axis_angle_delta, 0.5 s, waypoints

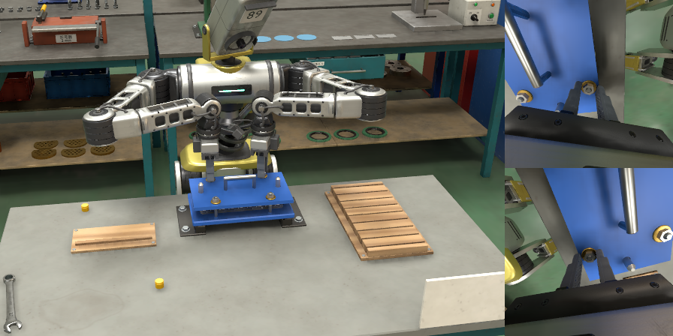R 254 -82 110, 0 0 -100, 100 -7 0, 26. L 254 68 110, 0 0 -100, -93 37 1, 26. Base. Camera 1961 -243 1002, -88 14 -45, 16 99 1

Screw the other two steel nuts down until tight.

right position: 0.0 0.0 0.0; rotation: -0.01 0.00 1.00 64.7
left position: 0.0 0.0 0.0; rotation: 0.00 0.00 1.00 64.4
base: 0.0 0.0 0.0
